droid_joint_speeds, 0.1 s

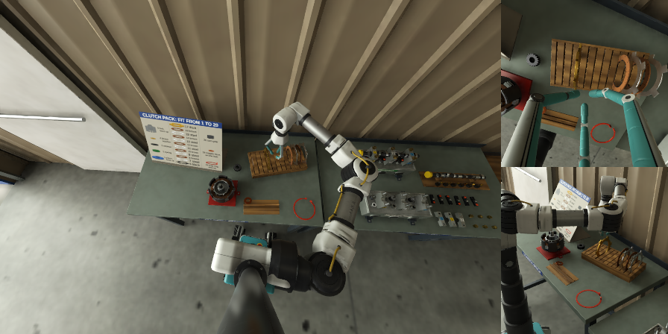R joints 87 26 -84 80 -93 94 -34, 562 -32 221, -1 0 -100, -2 -100 0, 23, tips 0 -17 200, 15 9 200, -16 10 200. Torso joints 468. Base. Camera 39 6 1121, 41 9 -91, 20 -98 0

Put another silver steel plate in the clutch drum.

[0.06, 0.13, 0.01, -0.49, 0.01, 0.03, -1.19, 0.93, 0.000, 0.000, 0.000, 0.000, 0.000, 0.000, 0.014, -0.006, 0.003, 0.000, 0.000, 0.000, 0.00]
